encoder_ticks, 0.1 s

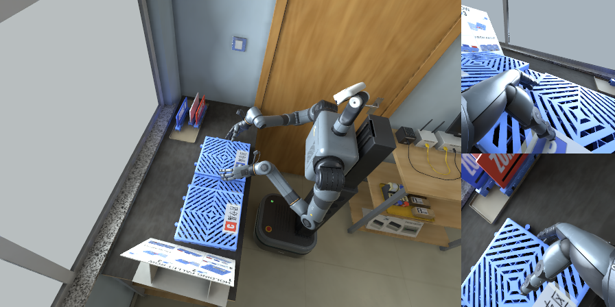R joints 12 37 -26 123 31 -82 132, 553 -133 875, 32 76 -57, 34 -65 -68, 96, tips 17 -13 122, 29 106 123, 6 107 124, -18 107 121. L joints -10 13 -41 117 -46 -60 112, 510 75 855, 61 -41 -68, -65 -75 -13, 96, tips 17 12 122, 29 -104 124, 6 -107 125, -18 -107 121. Torso joints 625. Base. Camera 430 844 1996, 7 -61 -79, -97 -22 8
2180,2469,1751,3446,2402,1120,3554,96,17,-13,122,29,106,123,6,107,124,-18,107,121,1932,2197,1579,3376,1526,1360,3324,96,17,12,122,29,-104,124,6,-107,125,-18,-107,121,625,0,0,2048

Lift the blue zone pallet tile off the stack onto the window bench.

2179,2462,1751,3446,2411,1130,3553,88,17,-13,122,29,106,124,6,89,126,-18,103,123,1934,2198,1578,3374,1539,1372,3324,96,17,13,122,29,-105,124,6,-106,125,-16,-89,125,625,0,0,2048
